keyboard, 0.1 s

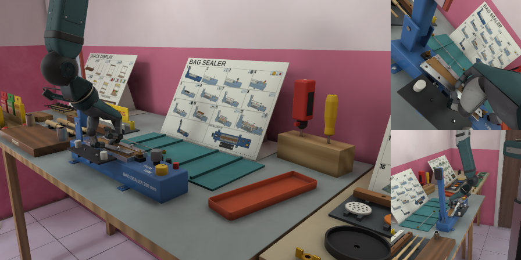R -226 271 823, 1 100 -5, 66 3 75, 4, tips 18 33 106, 18 59 108, 7 44 68. Base. Camera 1138, 0 26 96, 100 1 0

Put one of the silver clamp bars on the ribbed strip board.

> r1 x4
